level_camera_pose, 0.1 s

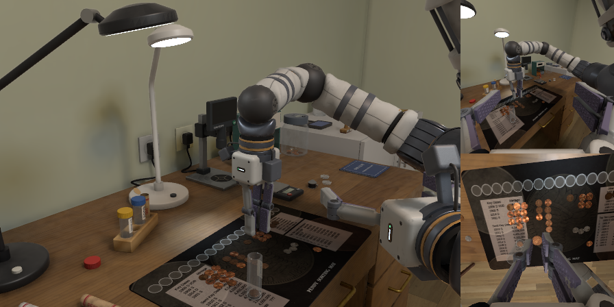R 48 359 723, 0 100 1, 67 -1 74, 17. L 183 196 484, -11 7 99, 99 -2 11, 120. Camera 474, 0 29 96, 100 0 0
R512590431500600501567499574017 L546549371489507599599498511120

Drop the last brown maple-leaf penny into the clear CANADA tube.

R512588422500600500545500589013
